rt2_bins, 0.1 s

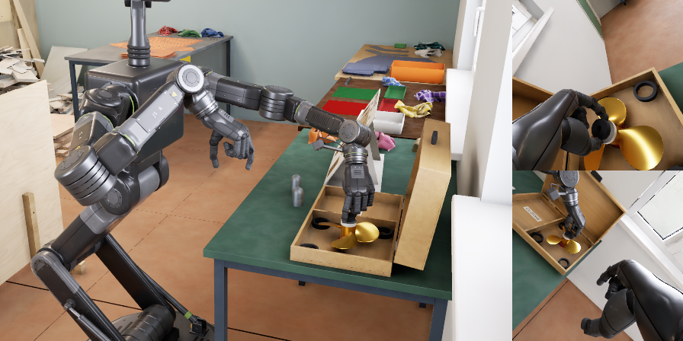R 392 -238 1082, 0 0 -100, 97 23 0, 41, tips 15 8 124, 15 85 126, 6 43 74, -10 40 66, -21 39 60. L 642 -24 896, 0 1 -100, -34 94 1, 7, tips 1 -30 124, 31 -62 125, 7 -44 70, -10 -40 63, -22 -40 57. Base. Camera 875 -1418 1556, -32 88 -36, 94 34 2

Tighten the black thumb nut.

0 128 128 128 128 128 128 145 128 128 128 128 128 128 128 128 128 128 128 128 128 128 128 128 128 128 128 128 128 241 124 133 129 131 123 129 128 128 128 128 128 128 128 128 128 128 128 128
